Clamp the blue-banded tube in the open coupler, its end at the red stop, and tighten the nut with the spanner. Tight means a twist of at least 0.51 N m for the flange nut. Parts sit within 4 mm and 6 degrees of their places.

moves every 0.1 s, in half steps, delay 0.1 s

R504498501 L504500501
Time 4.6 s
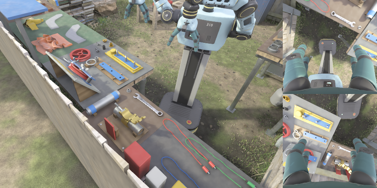C546 R496604509500600500592500462112t519434631i519566631m481566631r481434631e512569581 L553607439500600500408500539111t519566631i519434631m481434631r481566631e622570467

B502501498
B508502492
B517504483
B527505474
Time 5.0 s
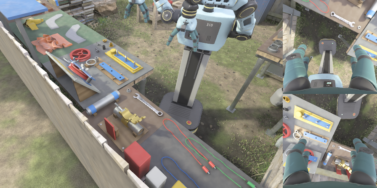C546 R496604509500600500592500460112t519434631i519566631m481566631r481434631e512569580 L551607439500600500408500540111t519566631i519434631m481434631r481566631e621570466

L500502494 B535507466
B541508459
B547509453
B552509448
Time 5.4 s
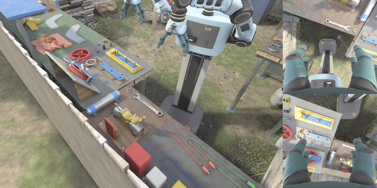C546 R489604505500600500587500450112t519434631i519566631m481566631r481434631e514569575 L537607429500600500413500550111t519566631i519434631m481434631r481566631e611570451

B556510445
B558510442
B559510441
B559510441
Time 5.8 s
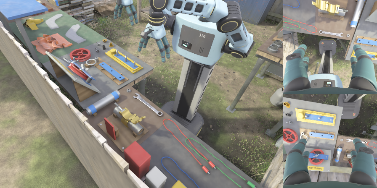C546 R479604502500600500577500437112t519434631i519566631m481566631r481434631e514569567 L513607419500600500423500563111t519566631i519434631m481434631r481566631e590570429

B558511443
B555510446
B551509450
B545508455
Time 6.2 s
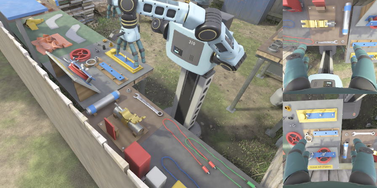C546 R468604500500600500566500425112t519434631i519566631m481566631r481434631e514569559 L488607413500600500434500576111t519566631i519434631m481434631r481566631e565570410

B539508461
B531507468
B523505476
B515503485
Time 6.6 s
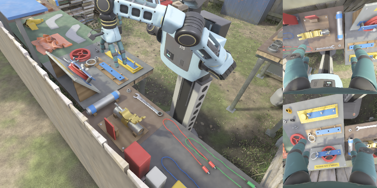C546 R460604501500600500557500418112t519434631i519566631m481566631r481434631e513570554 L471607412500600500443500582111t519566631i519434631m481434631r481566631e546570399

B507501493
hold
hold
hold
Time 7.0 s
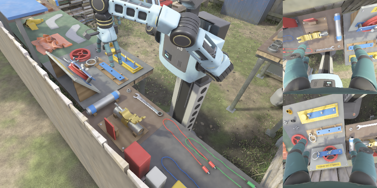C546 R459604502500600500555500417112t519434631i519566631m481566631r481434631e513570553 L468607412500600500445500583111t519566631i519434631m481434631r481566631e542570397

hold
hold
hold
hold
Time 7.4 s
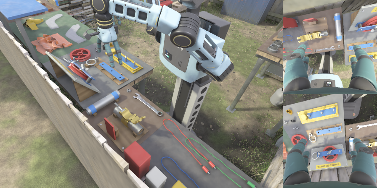C546 R459604501500600500555500417112t519434631i519566631m481566631r481434631e513569552 L468607412500600500445500583111t519566631i519434631m481434631r481566631e541570397

hold
Rt500511500i500490500m500490500r500510500 L512504491500492500500
Rt500512500i500488500m500488500r500512500 L519512481500482500500
Rt500511500i500489500m500489500r500511500 L535526462500464500500
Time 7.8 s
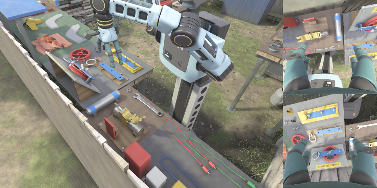C546 R459604502500600500555500417106t519440632i519562632m481562632r481438632e513569552 L469607412500600500443500582111t519566631i519434631m481434631r481566631e542570397

Rt500510499i500490499m500490499r500510499 L549540445500446500500
Rt500511500i500489500m500489500r500511500 L563550431500430500500e565470426
Rt500511500i500489500m500489500r500511500 L571556426500422500500e568482412
Rt500504500i500494500m500494500r500506500 L575560421500418500500e567496403
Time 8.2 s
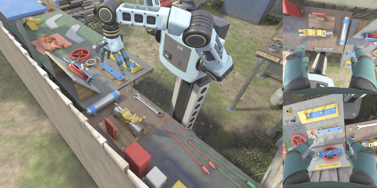C546 R459604501500600500555500417079t519453631i519548631m481548631r481452631e513569552 L476614403500600500421500561111t519566631i519434631m481434631r481566631e549565389

Rt500514499i500479499m500479499r500521499 L575562421500416500500e565506407
Rt500503500i500495500m500495500r500505500 L575562421500416500500e565512413
Rt500515498i500479497m500479497r500521497 L575562421500416500500e565522415
Rt500495500i500507500m500507500r500493500 L575560421500416500500e564532417
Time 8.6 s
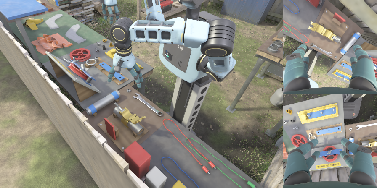C546 R459604501500600500555500417056t519463631i519535631m481535631r481465631e513569552 L488624390500600500402499519111t519566631i519434631m481434631r481566631e561564373

L575562421501416498500e565540419
L576562419501416498500e564548421
Ri500506500m500506500r500494500 L573562420499416497500e566558422
L570558423498418499500e565566426
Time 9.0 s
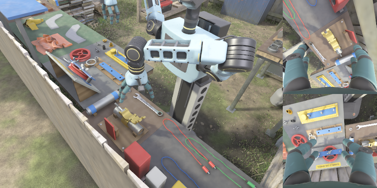C546 R459604501500600500555500417065t519459631i519540631m481540631r481460631e513570552 L499634377500600501404500472111t519566631i519434631m481434631r481566631e572570360

L566554430498424499500e561566437
L552542444498440499500e550550456
L538530460501458498500
L521516478501476498500
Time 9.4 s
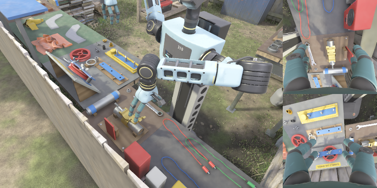C546 R460604501500600500555500417067t519459631i519542631m481542631r481458631e513569552 L509643366499600500423500436111t519566631i519434631m481434631r481566631e583580349

hold
L505502498
hold
hold
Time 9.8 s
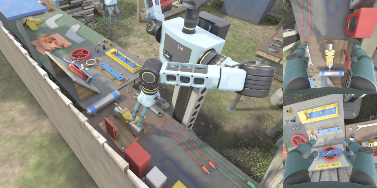C546 R459604501500600500555500417067t519459631i519542631m481542631r481458631e513569552 L511644364500600501428501431111t519566631i519434631m481434631r481566631e585582347

hold
hold
hold
R504498501 L504498501
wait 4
R503500499498500499500
R503506491492498497500
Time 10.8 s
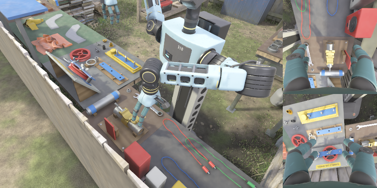C546 R460604501500600500555500417067t519459631i519542631m481542631r481458631e513569552 L511644364500600500428500431111t519566631i519434631m481434631r481566631e586582347

R503516474481496493500e491510507
R505526451465494490500e483520513
R507532426449492484500e476530519
R511532400430494477500e465542526
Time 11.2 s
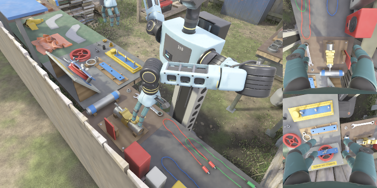C546 R460607496504599488557488419067t519459631i519542631m481542631r481458631e512571553 L511644364500600500428500431111t519566631i519434631m481434631r481566631e586582347

R515526376413496469500e458554529
R520508356398504459500e448568532
R518484345387512449500e442582532
R507456343381524436500e436596530
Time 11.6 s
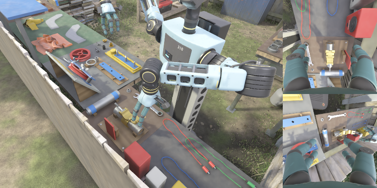C546 R463610475521581445552443436067t519459631i519542631m481542631r481458631e505578558 L511644364500600500428500431111t519566631i519434631m481434631r481566631e586582347

R490436350380538421500e429608521
R461430365386552404500e427618514
R434446381400562383500
R413486394423568364500
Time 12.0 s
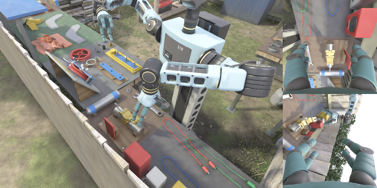C546 R460599450527517405506402484067t519459631i519542631m481542631r481458631e494594561 L511644364500600500428500431111t519566631i519434631m481434631r481566631e586582347

R410548395452564349500
R434618389487556342500
R476668385521542359500
R494666398551534418500e437594433
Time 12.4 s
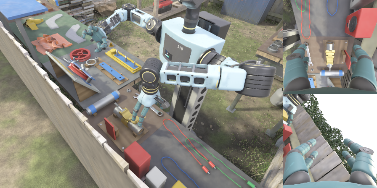C546 R446606432490483402432429519067t519459631i519542631m481542631r481458631e482615558 L511644364500600500428500431111t519566631i519434631m481434631r481566631e586582347

R509638416576520485500e438556425
R531616437597494533500
R561602456607464556500e439498416
R587592478610438565500e441472415
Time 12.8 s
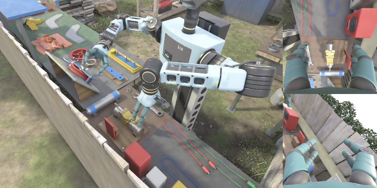C546 R446630419479524405425434500067t519459631i519542631m481542631r481458631e472628547 L511644364500600500428500431111t519566631i519434631m481434631r481566631e586582347

R603580503608416566500e446456419
R610566531605398563500e453444419
R605550557599388557500e459436424
R593532578591384548500e470428430 Le496494501
